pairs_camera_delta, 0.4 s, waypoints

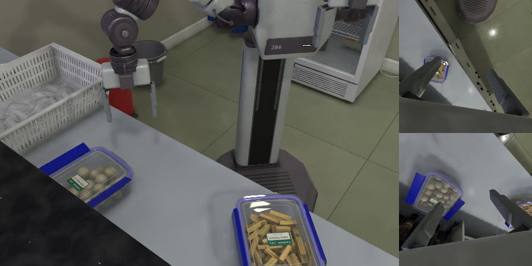R -173 -50 1031, 3 83 56, 98 -13 13, 104. L 328 -218 934, 0 76 65, 99 -8 9, 104. Camera 863, 0 -76 -64

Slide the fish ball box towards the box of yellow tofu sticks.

R: position x=-86 y=+86 z=+17 rotation rx=-6.1 ry=-2.0 rz=-2.8 | L: position x=+0 y=+0 z=+0 rotation rx=-0.1 ry=+0.0 rz=+0.0
